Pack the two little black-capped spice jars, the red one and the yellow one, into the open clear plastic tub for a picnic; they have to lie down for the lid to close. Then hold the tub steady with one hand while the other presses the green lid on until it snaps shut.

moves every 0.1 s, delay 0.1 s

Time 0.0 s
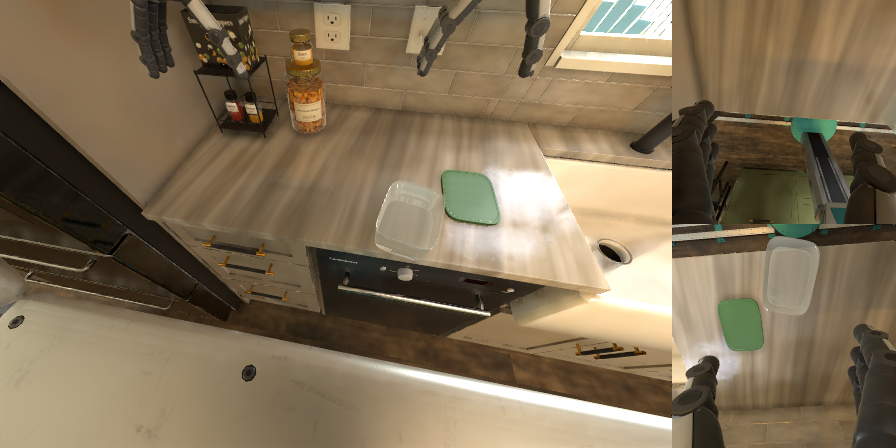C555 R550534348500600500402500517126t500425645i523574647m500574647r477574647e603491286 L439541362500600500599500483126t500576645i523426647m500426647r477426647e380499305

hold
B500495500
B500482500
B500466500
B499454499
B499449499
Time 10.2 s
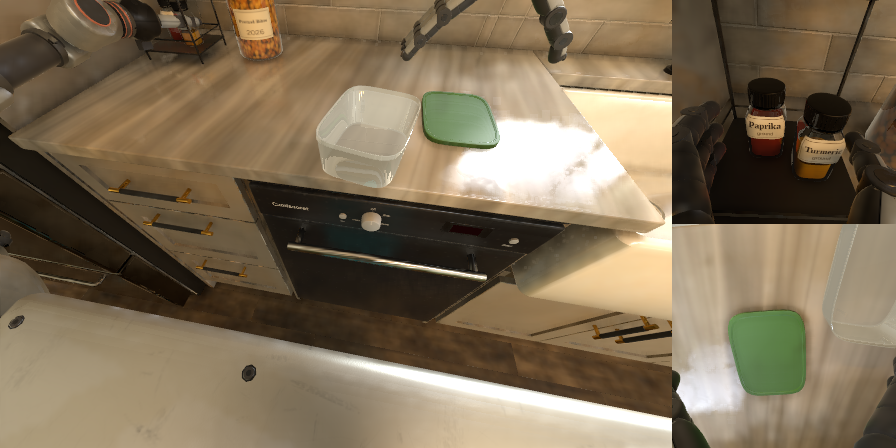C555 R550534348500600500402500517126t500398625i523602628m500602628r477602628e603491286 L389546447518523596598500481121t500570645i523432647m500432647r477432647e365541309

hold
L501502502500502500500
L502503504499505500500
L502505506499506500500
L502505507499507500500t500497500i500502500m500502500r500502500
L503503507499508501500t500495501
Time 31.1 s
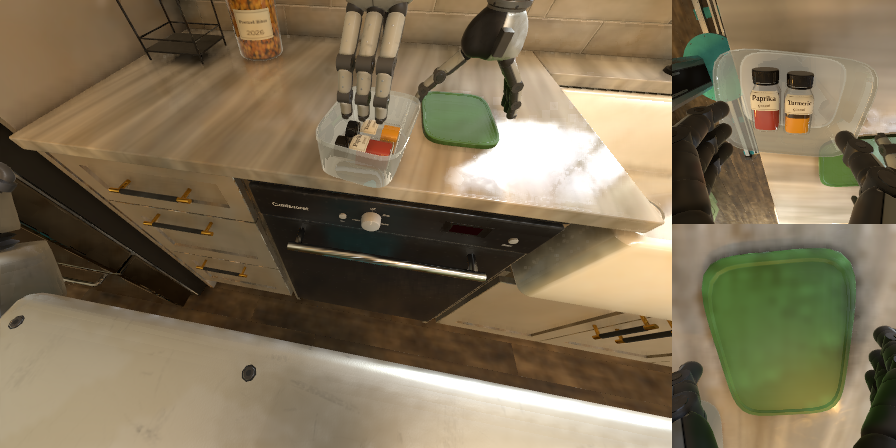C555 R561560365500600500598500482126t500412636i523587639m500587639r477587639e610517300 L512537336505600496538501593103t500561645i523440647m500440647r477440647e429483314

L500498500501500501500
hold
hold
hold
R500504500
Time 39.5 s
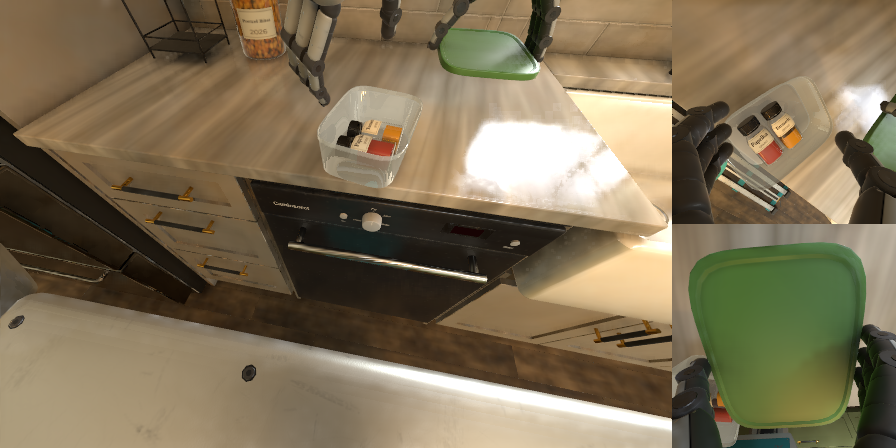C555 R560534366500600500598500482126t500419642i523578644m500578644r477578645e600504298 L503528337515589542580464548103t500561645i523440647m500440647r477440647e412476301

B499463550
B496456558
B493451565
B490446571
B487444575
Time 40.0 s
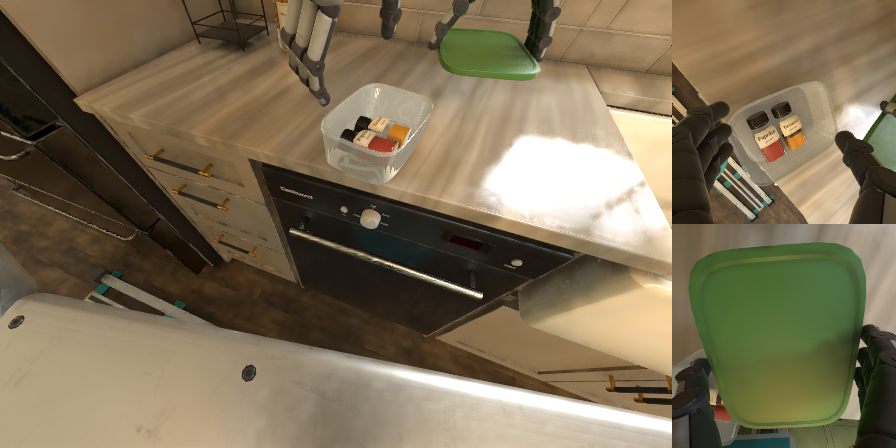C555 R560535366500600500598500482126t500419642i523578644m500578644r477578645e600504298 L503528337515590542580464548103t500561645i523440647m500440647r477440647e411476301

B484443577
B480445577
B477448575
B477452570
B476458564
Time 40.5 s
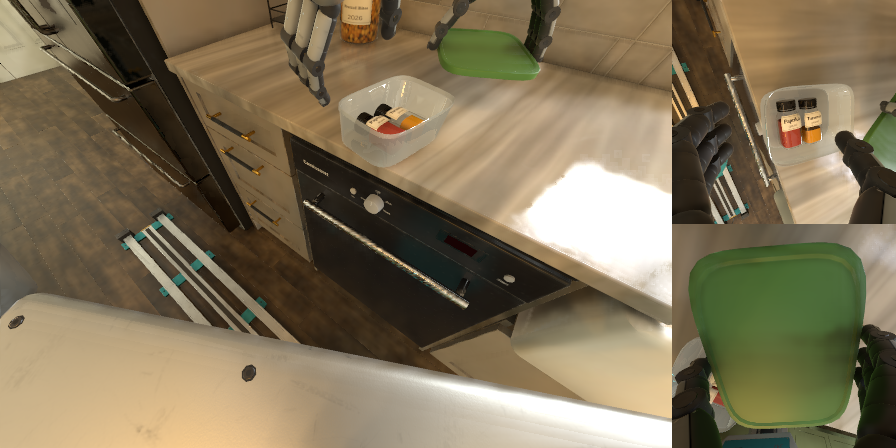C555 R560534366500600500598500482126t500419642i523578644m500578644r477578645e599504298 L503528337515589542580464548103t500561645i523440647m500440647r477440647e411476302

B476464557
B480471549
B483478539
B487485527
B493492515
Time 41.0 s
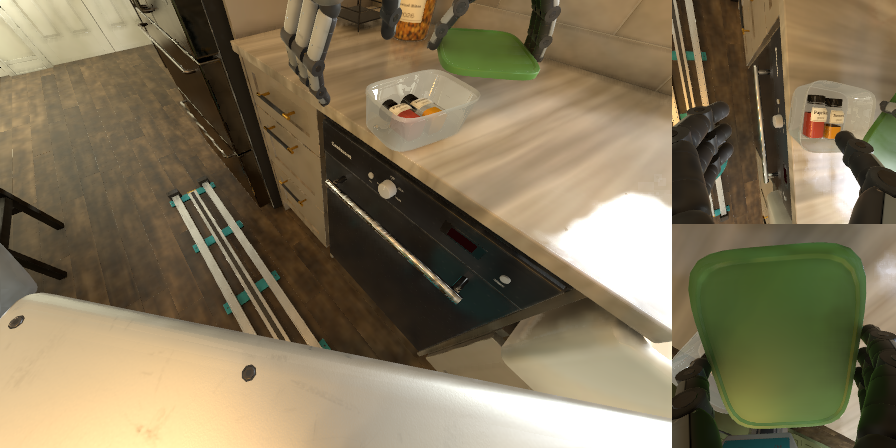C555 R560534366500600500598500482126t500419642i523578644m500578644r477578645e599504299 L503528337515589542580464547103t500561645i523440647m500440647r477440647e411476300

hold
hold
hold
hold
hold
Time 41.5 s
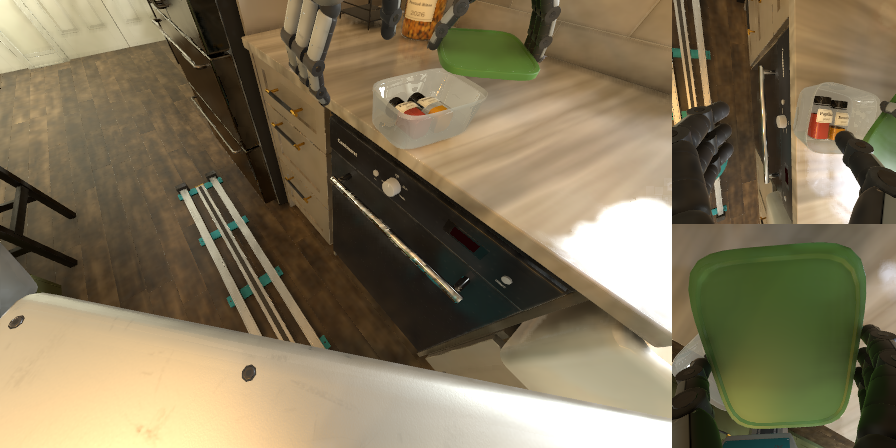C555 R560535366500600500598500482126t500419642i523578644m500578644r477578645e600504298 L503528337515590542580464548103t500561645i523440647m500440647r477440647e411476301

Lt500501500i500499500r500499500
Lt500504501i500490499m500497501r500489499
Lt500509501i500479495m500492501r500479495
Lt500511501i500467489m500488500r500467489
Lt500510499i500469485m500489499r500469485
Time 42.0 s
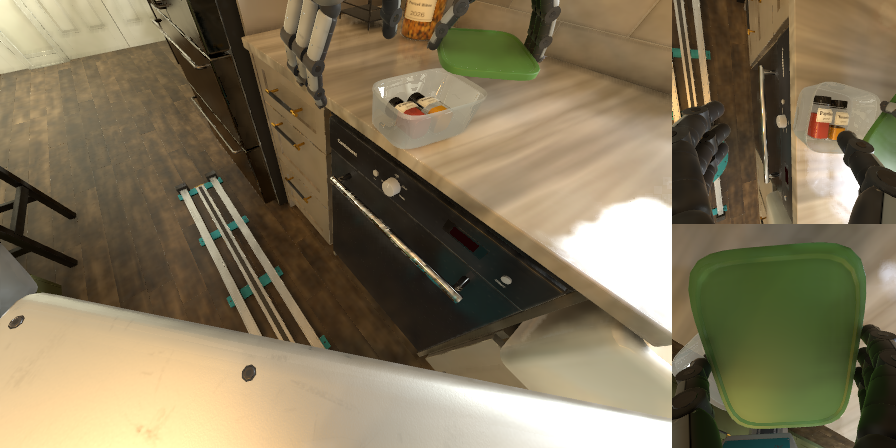C555 R560534366500600500598500482126t500419642i523578644m500578644r477578645e600504298 L503528337515590542580464548110t500565646i523431646m500437647r477431646e411476301

Lt500507499i500477486r500477486
Li500488491r500488491
Li500495496
Li500497498
R499500500500501500500 L500501500501502500500
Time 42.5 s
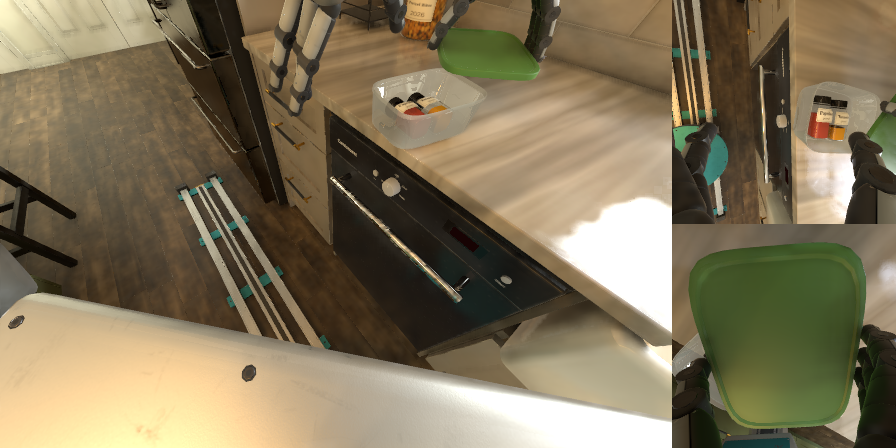C555 R560534366500600500598500482126t500419642i523578644m500578644r477578645e600504298 L503528337515590542580464548126t500575645i523399630m500426646r477399630e411476302

R497500499500505500500 L500503501505506500500
R496501498500509500500 L499504501508509500500
R494501498500512500500 L499505501511512500500
R493501498500514500500 L499506502512514500500
R493501498500514500500 L499506502512514500500
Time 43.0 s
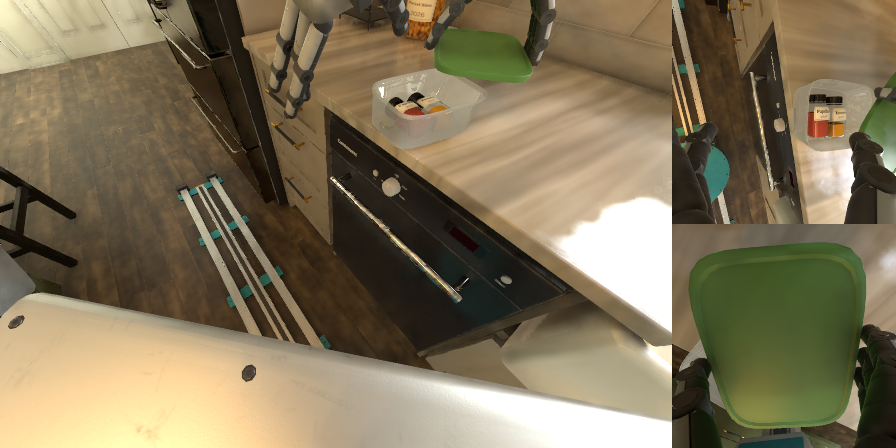C555 R558535365500600500595500470126t500419642i523578644m500578644r477578645e599504298 L503530338521584550586460532126t500576645i523397629m500426646r477397629e408477301

R493501498500514500500 L499506502512514500500
R493502497500514500500 L499506502512514500500
R493502497500514500500 L498506502512514500500
R493501497500514500500 L498506502512514500500e484507498
R493501498500514500500 L499507502512514501500
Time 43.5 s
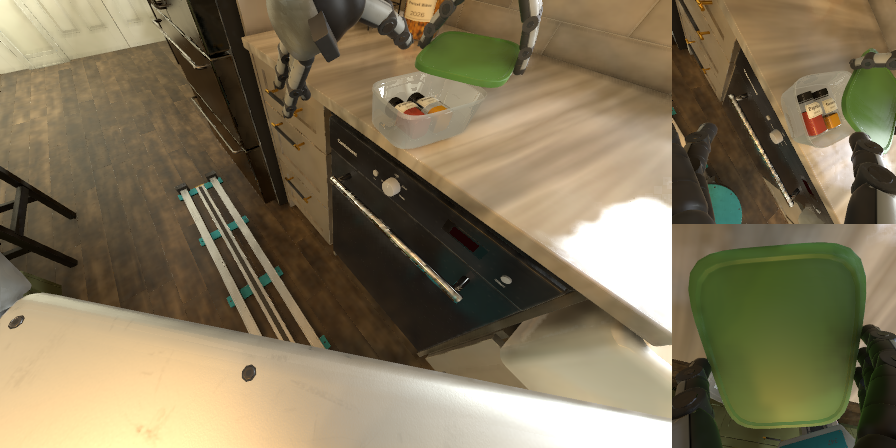C555 R555536364500600500585500448126t500419642i523578644m500578644r477578645e599503298 L502533339534573559590456502126t500576645i523397629m500426646r477397629e399481301

R493501497500514500500 L499507502512514501500
R493501497500514500500 L500507503512514500500
R493501498500514500500 L500508503511514500500
R493501498500514500500 L500509503511514500500
R493501498500514500500 L501509503512514500500
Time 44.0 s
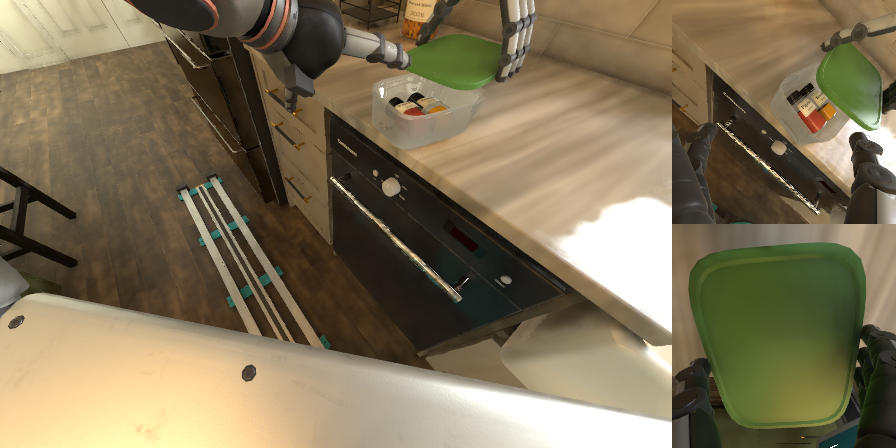C555 R551536362500600500568500427126t500419642i523578644m500578644r477578645e598502298 L502536340550559563586461468126t500576645i523397629m500426646r477397629e391487302

R492502497500514500500 L502511502512514500500e488513503
R490504496500514500500 L502511503512514500500
R488506496500512500500 L503512503512514500500
R487509496500508500500 L503513503512514500500
R487510495499504500500 L504514504512514500500
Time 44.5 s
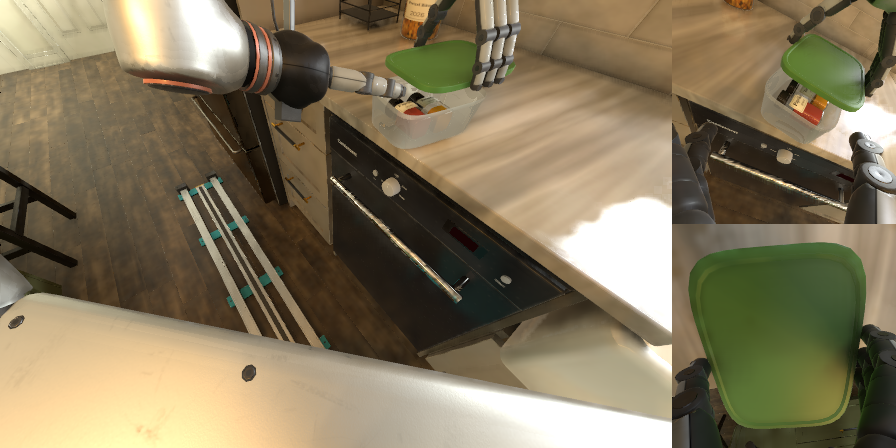C555 R545538361501600500544500410126t500419642i523578644m500578644r477578645e596502299 L504542342569544558572474435126t500576645i523397629m500426646r477398629e384496305

R489509496 L505514504512514500500
R492507497500500501500 L505515503512514500500
L505515504512514500500
L505514504511513500500e497515507
L504512503509511500500
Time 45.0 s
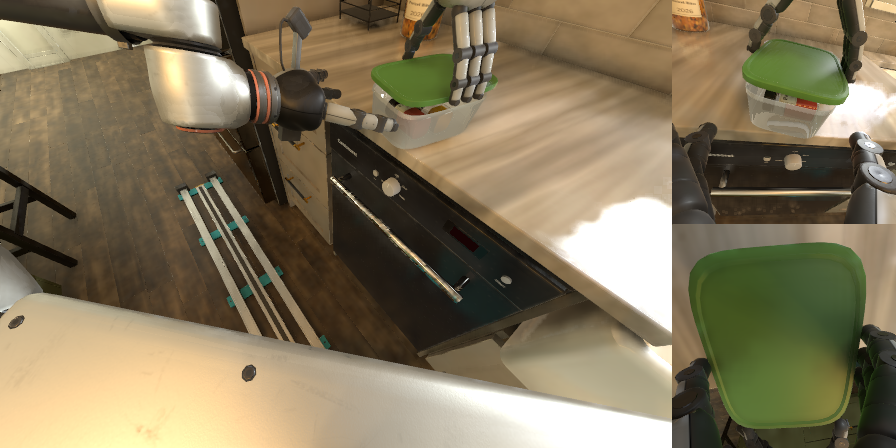C555 R540542359500600500541500409126t500419642i523578644m500578644r477578645e596503299 L507550344583532546551492414126t500576645i523397629m500426646r477398629e379507310

L503508502506507500500
L502504501503503500500
hold
hold
R500505501
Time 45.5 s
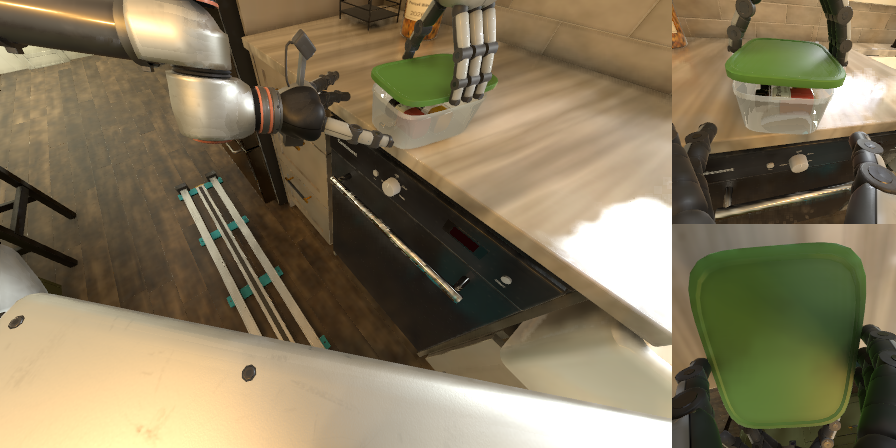C555 R540542359500600500541500409126t500419642i523578644m500578644r477578645e596503299 L509554344588527539541501409126t500576645i523397629m500426646r477397629e379511312

R501511502500499500500
R501511502
R501509501e501500500
R500507500
R500506500
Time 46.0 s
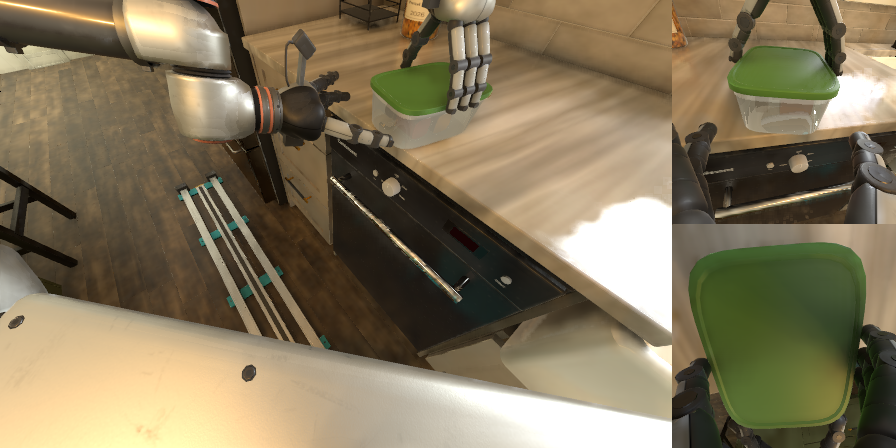C555 R540546359500600500542500409126t500419642i523578644m500578644r477578645e596504300 L509554344588527539541500409126t500576645i523397629m500426646r477397629e379511312

hold
hold
Rt500510505i500493503m500494503r500494503 L506502503
R500501500t500503502i500498501m500498501r500498501 L514505506
R500500501t500499500i500501500m500501500r500501500 L519506508
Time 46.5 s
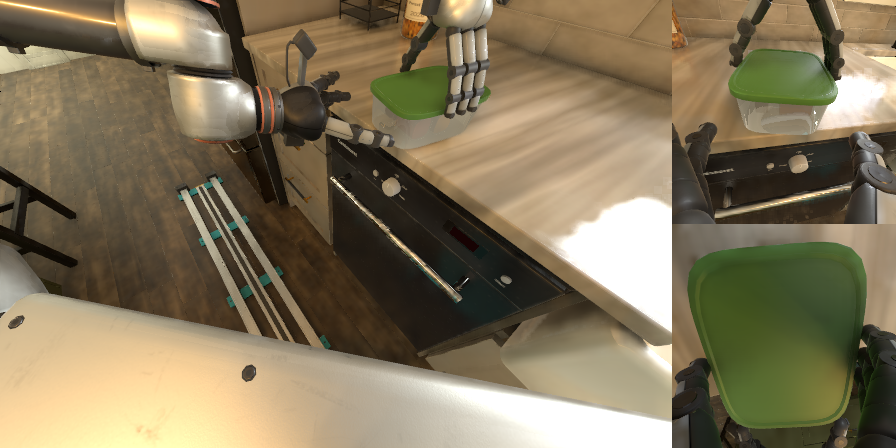C555 R541547359500600500542500409126t500418642i523578644m500578644r477578645e597504300 L509553345588527539541500409126t500576645i523397629m500426646r477397629e380511313

R500498501t500499499i500502499m500501499r500501499 L521506509
R500492500t500499498i500502498m500502498r500502498 L519505509
R500485500t500503501i500497501m500498501r500498501 L516504507
R500485499t500500499i500500499m500501500r500501500 L512502505
R500489500t500496497i500504497m500504497r500504497 L510501504e511499506
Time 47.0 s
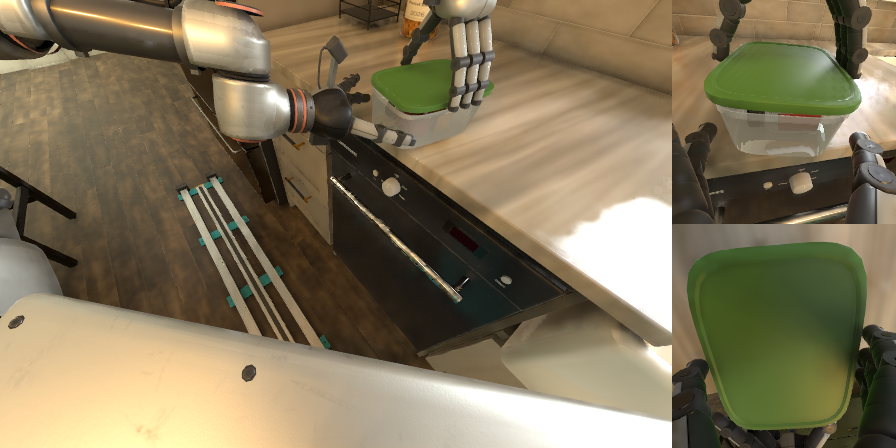C555 R541544359500600500542500409126t500417640i523580643m500580643r477580643e596503299 L520557349588528539541500409126t500576645i523397629m500426646r477397629e389514322

R500494500t500495497i500506497m500504497 L506501502
Rt500495497 L502500501
Rt500499500i500502499
R499500500t500503502i500497502m500498501r500499501 Lt500497500m500504500
Rt500509506i500490506m500492505r500493505 Lt500494500m500506500
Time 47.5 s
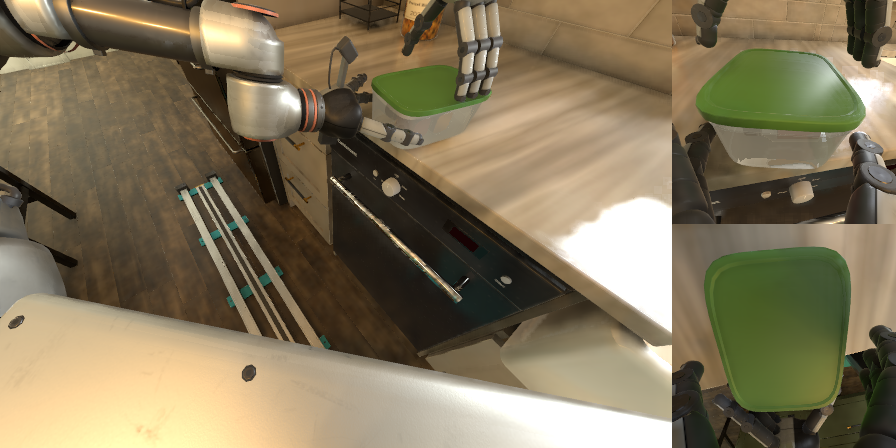C555 R541541359500600500542500409126t500412637i523585640m500583641r477583641e595502299 L523557351588527539541500409126t500576645i523397629m500426646r477397629e392514323

Rt500513507i500487506m500489506r500490506
Rt500512506i500487505m500489505r500489505 Lt500495500m500505500
Rt500511504i500488502m500489503r500488503 Lt500496500m500500501
Rt500508502i500489501m500489501r500490501
Ri500489500m500488500r500488500 Lt500499501i500501501m500506502r500501501
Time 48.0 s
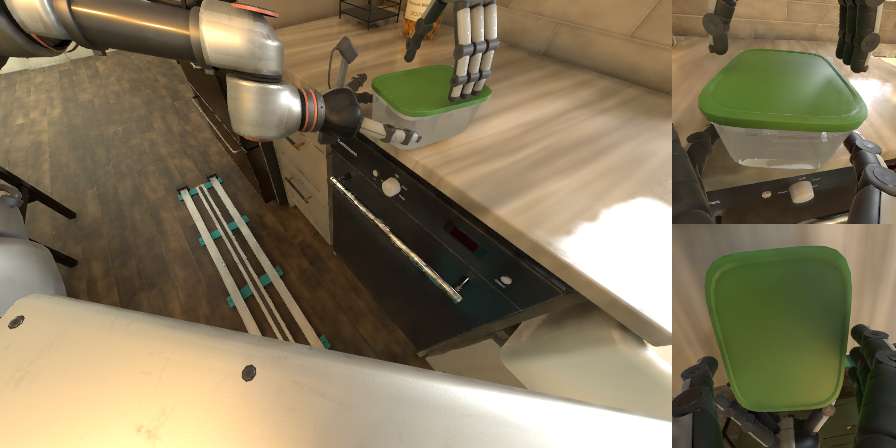C555 R541541359500600500542500409126t500424644i523571647m500573646r477574646e595502299 L523557351588527539541500409120t500569645i523397629m500432646r477397629e392514323

Rt500504500i500490500m500490500r500489500 Lt500497502i500504503m500513503r500505504
Rt500506499i500497499m500497499r500496499 Lt500495502i500508506m500516502r500506505
Rt500510500i500497500m500496500r500496500 Lt500494502r500506505
Rt500510500r500497500 Li500506505r500506505
Rt500500501i500498500m500498500r500498500 Lt500493502i500507505m500511502r500506505
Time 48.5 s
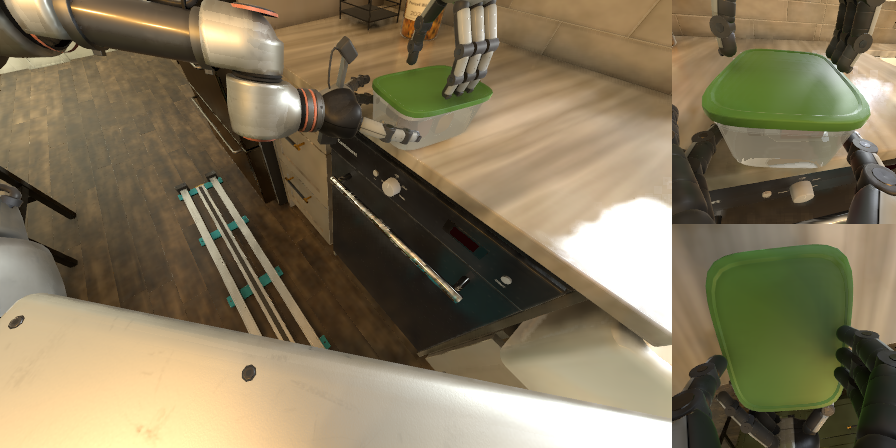C555 R541541359500600500542500409107t500434645i523558647m500559647r477559647e595502299 L522557351588527540541500409114t500568646i523404634m500436647r477403633e392514323

Rt500502501i500495500m500496500r500495500 Lm500510502r500507505
Rt500502499i500499500m500499500r500499500 Li500507504r500507504
Rt500505499 Li500507504
Rt500501499i500501500 Li500507504r500505503
Rt500502500i500498500m500498500r500498500 Li500507504r500507504
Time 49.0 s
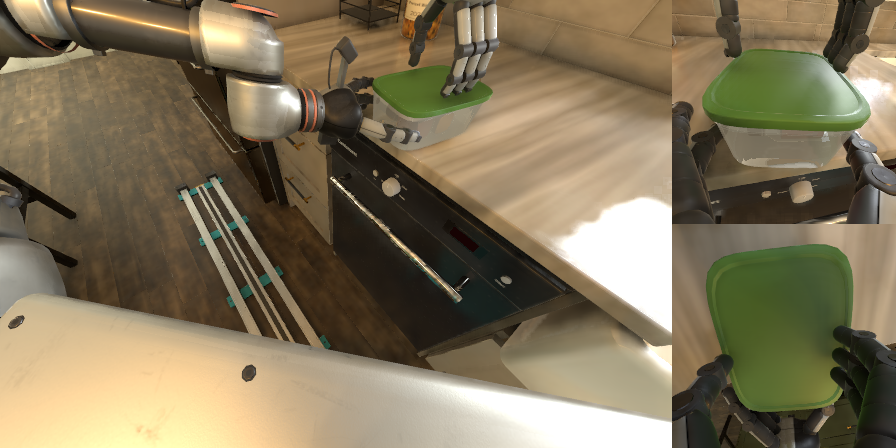C555 R541541359500600500542500409098t500440646i523555647m500556647r477555647e595502299 L522557351588527539541500409114t500568646i523412640m500436647r477412640e392514323

Rt500501500i500501500m500500499r500501500 Li500507504r500507504
R499500499i500501500
Rm500501500r500501500
Li500502501m500511502r500502501
hold
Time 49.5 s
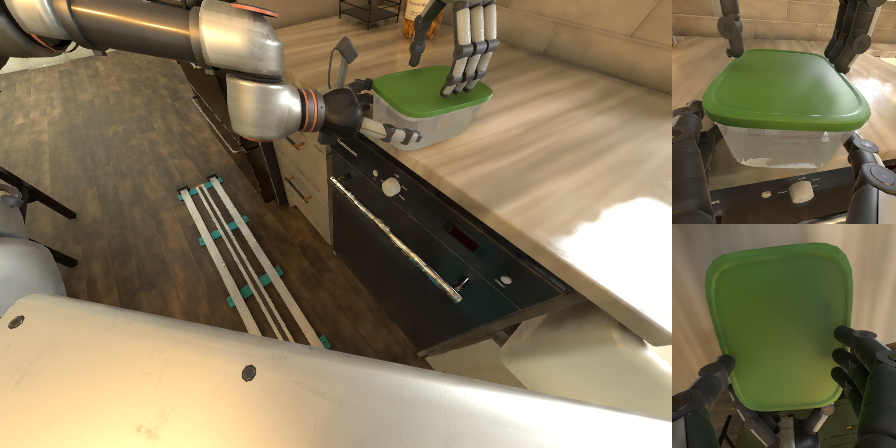C555 R540541359500600500542500409096t500442645i523556647m500555646r477556647e595502299 L522557351588527540541500409114t500568646i523421645m500436647r477419644e392514323

hold
R499500500
hold
R499500499
R500501499
R500505500
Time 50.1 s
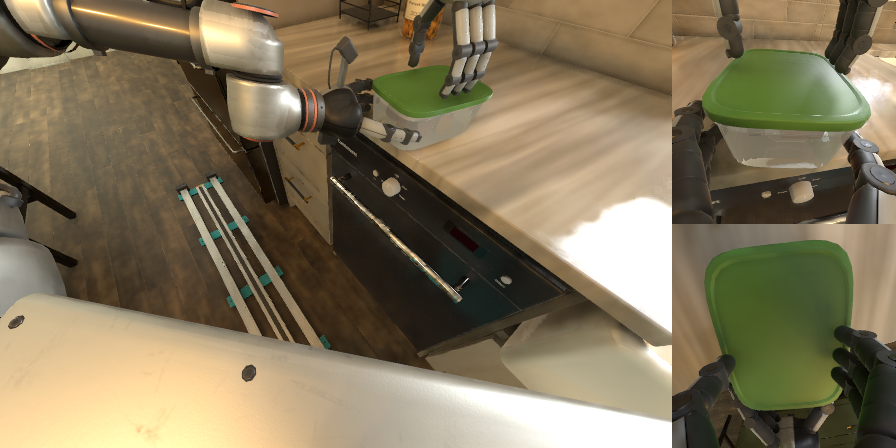C555 R540541359500600500542500409096t500442645i523556647m500556647r477556647e595502299 L523557351588527540541500409114t500568646i523422645m500436647r477420645e392514323

R500510500
R500511500
R500510500
R500513500
R500515501t500501499
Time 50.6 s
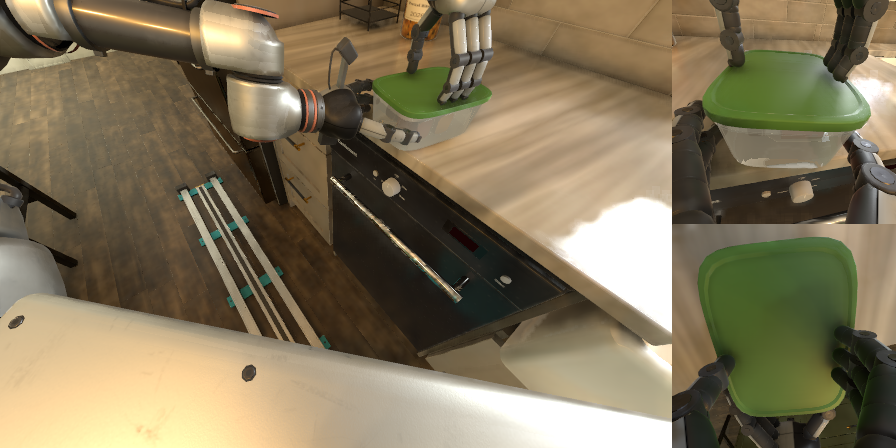C555 R540544359499600499542499409097t500441645i523556647m500556646r477556646e596503300 L523557351588527540541500409114t500568646i523422645m500436647r477420645e392514324

R500517502501500499500t500502499
R500519502r500501501
R500520502t500503500
R500521502t500503501
Rr500501502
Rt500504502
hold
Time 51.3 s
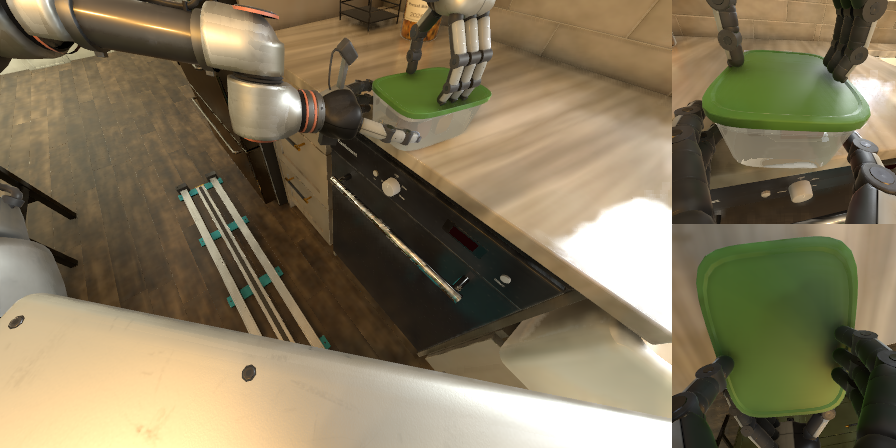C554 R540544359499600498542499409097t500441644i523556647m500556646r477556646e595504301 L523557351588527540541500409114t500568646i523422645m500436647r477420645e393514324

hold
Rt500504502m500500501r500501502
hold
Rt500505502 L501501504
Rr500501502
L500501504
Ri500500499
Rt500505501r500501502
hold
R501522502t500506501
R501523502i500500501
hold
Rr500501503
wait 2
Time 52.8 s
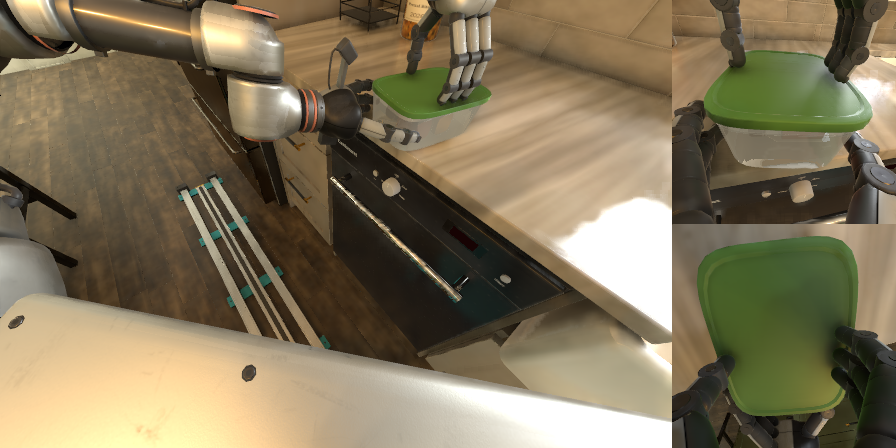C554 R540544359498600498542499409097t500441645i523556647m500556647r477556646e596504301 L523557351588527540541500409114t500569646i523422645m500436647r477420645e393514324

R500519502t500507501r500501502
R501502503499500500500t500504501i500501500m500501500
Rr500501500 L501502502
Rr500500499
Rt500500501i500500499r500500498
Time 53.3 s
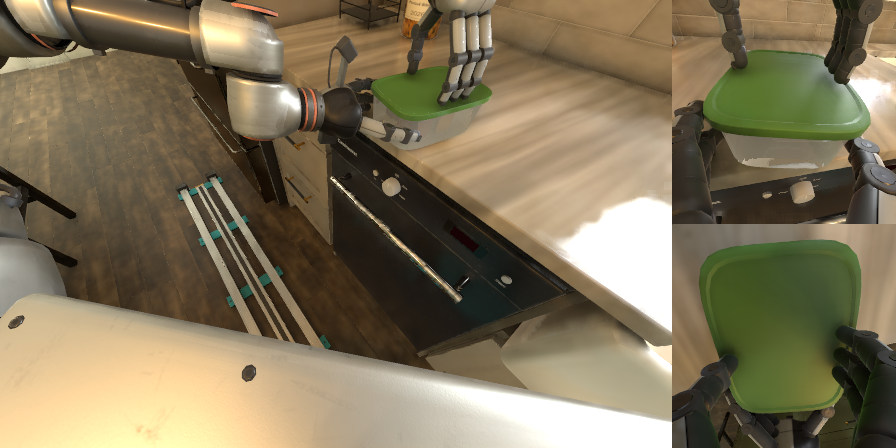C555 R540544359498600498542499409095t500444645i523557647m500557647r477558648e595504300 L522557351588527539541500409114t500569646i523422645m500437647r477420645e392514323

Rt500499500i500499500
R500501501t500496500i500503500m500503500r500503499 L500501501
R500493500t500493499i500505500m500505499r500505499
R501483499t500492499m500504500r500504500 Lt500494501m500508501r500501500
R502474495t500495499 Lt500498501m500503501
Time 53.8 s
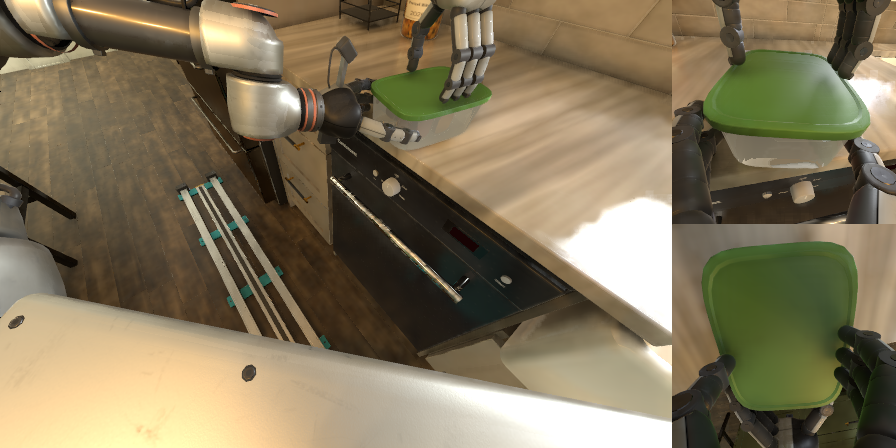C555 R540543359498600498542499409100t500442646i523559647m500559647r477559647e595503300 L522557351588527539541500409114t500569646i523422645m500437647r477420645e392514323

R503469490i500501500m500501500 Lt500501500m500499500r500499500
R506465481 Lt500501500m500498500r500499500
R509462473e508476479 L499501500t500502500m500498500
R511462470e508473474 L494500497m500497500
R510464471e507475474 L486499493t500502500i500496498m500494500r500496498
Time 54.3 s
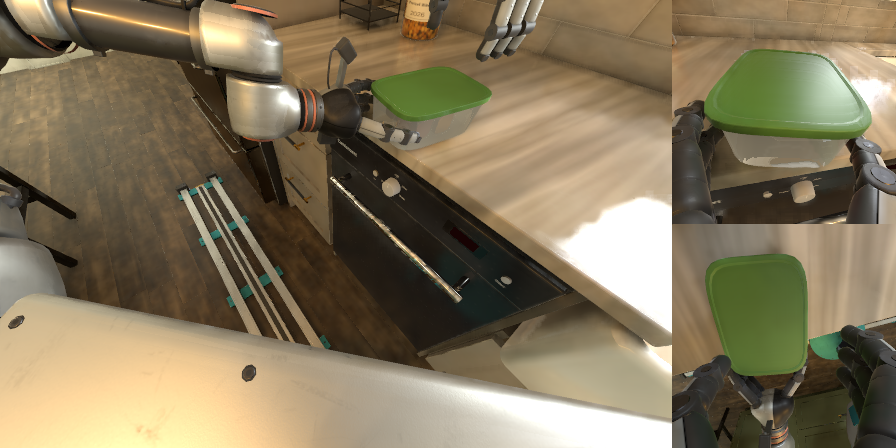C555 R543523349499600498542499409107t500437645i523562646m500561647r477562647e596495293 L522557351588527539541500409119t500571645i523422645m500434647r477420645e392514323

R506474478e504480479 L480497490t500503500i500486492m500493500r500488493
R504484487e502487487 L477494489i500481489r500487492
R502492494 L475489488t500502500i500482488r500488492
L475483489t500501500i500488491m500499500r500489492
L476478489i500493494r500490492
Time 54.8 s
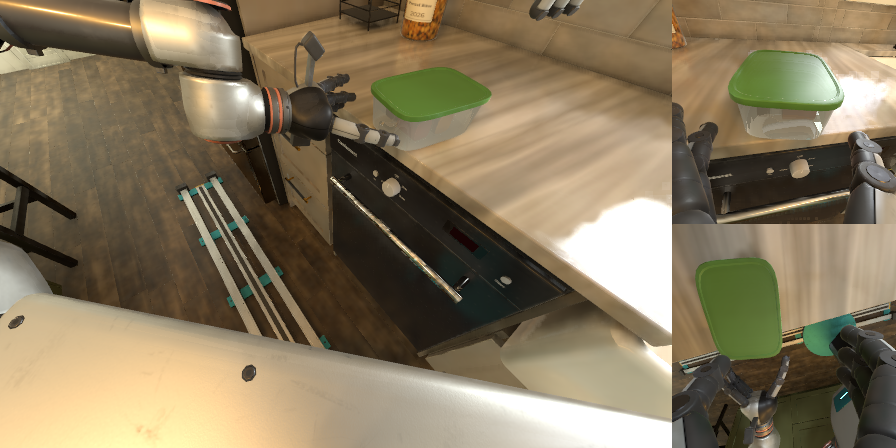C555 R546513341498600498542499409107t500437645i523562646m500561647r477562647e598486284 L511554346588527540541500409126t500575645i523405636m500427647r477408638e381512315

L479477490r500492494
L485482492
L490489495
L495495498i500499499r500499499
hold
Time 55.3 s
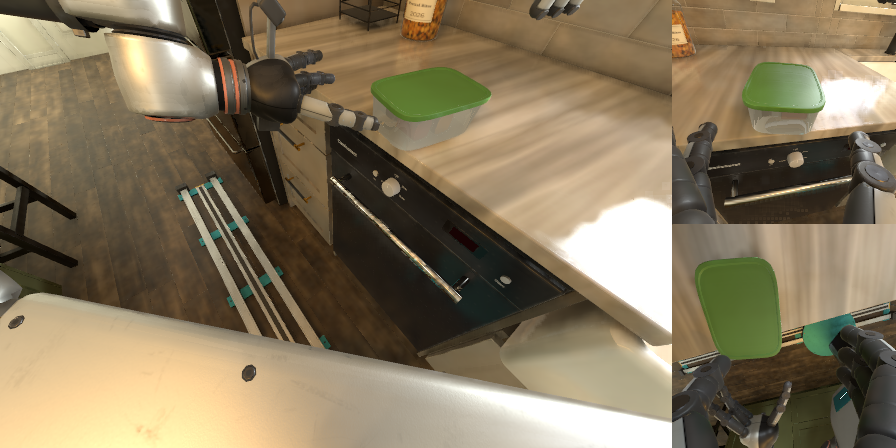C555 R546513341498600498542498409107t500437645i523562646m500561647r477562647e598486284 L501544341588527540541500409126t500575645i523398630m500426647r477398629e373501300

hold
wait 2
L500500499
L500500498
hold
hold
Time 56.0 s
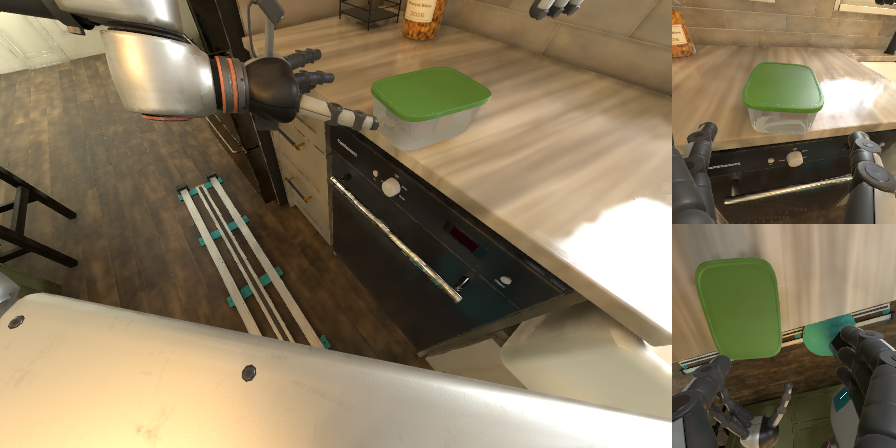C555 R546513341499600498542498409107t500437645i523562646m500561647r477562647e598486284 L501544340588527539541500409126t500575645i523398629m500426647r477397629e373500299

hold
hold
hold
hold
hold
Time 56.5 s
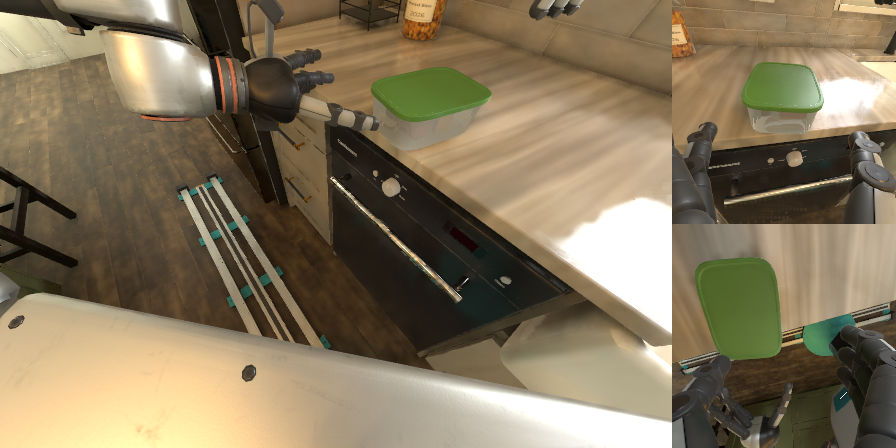C555 R546513341499600498542498409107t500437645i523562646m500561647r477562647e598486284 L501544340588527539541500409126t500575645i523398629m500426647r477397629e373500299

hold
hold
hold
hold
hold
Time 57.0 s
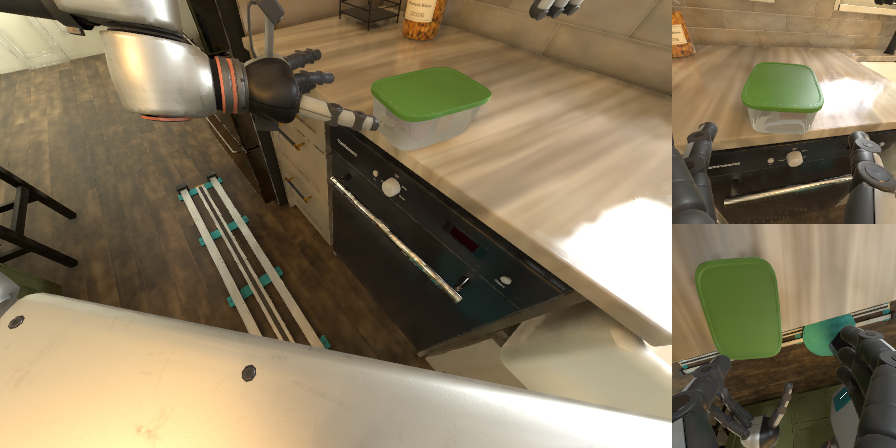C555 R546513341499600498542498409107t500437645i523562646m500561647r477562647e598486284 L501544340588527539541500409126t500575645i523398629m500426647r477397629e373500299

done
